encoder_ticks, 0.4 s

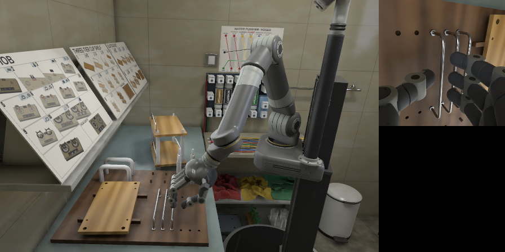R joints -58 28 15 112 -72 40 88, 361 524 99, 48 19 -85, 79 31 52, 18, tips 0 -22 176, 30 20 178, 0 19 178, -30 20 178. Torso joints 694. Camera 68 1226 647, 34 -88 -33, -93 -37 3
1385,2364,2214,3321,1234,2502,3053,18,0,-22,176,30,20,178,0,19,178,-30,20,178,694

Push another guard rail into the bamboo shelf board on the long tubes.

1384,2392,2200,3310,1214,2482,3075,18,0,-22,176,30,20,178,0,19,178,-30,19,178,694
